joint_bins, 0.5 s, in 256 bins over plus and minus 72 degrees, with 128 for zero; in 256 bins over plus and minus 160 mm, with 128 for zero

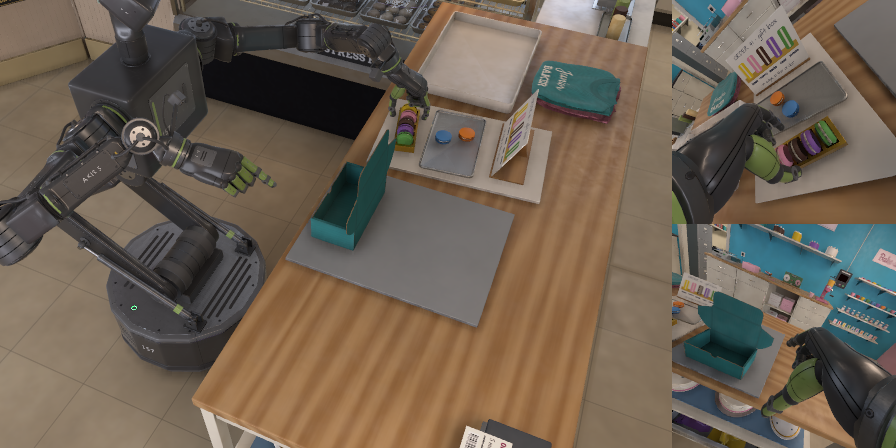R joints 130 78 -94 131 81 -63 64, 425 -225 230, 33 34 -88, 94 0 35, 72, tips 15 -12 123, 15 106 124, 6 43 74, -10 40 66, -21 39 60. L joints 75 46 -53 87 51 -88 42, 604 305 71, 0 0 -100, -98 -22 0, 44, tips 15 -6 124, 15 -87 125, 6 -43 74, -10 -40 66, -21 -39 59. Torso joints 239. Base. Camera 923 -988 1114, -25 62 -75, 92 38 1

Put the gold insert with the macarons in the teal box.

128 128 128 128 128 128 128 190 128 128 128 128 128 128 128 128 128 128 128 128 128 128 128 123 129 127 129 126 132 129 116 128 128 128 128 128 128 128 128 128 128 128 128 128 128 128 128 128 128 128
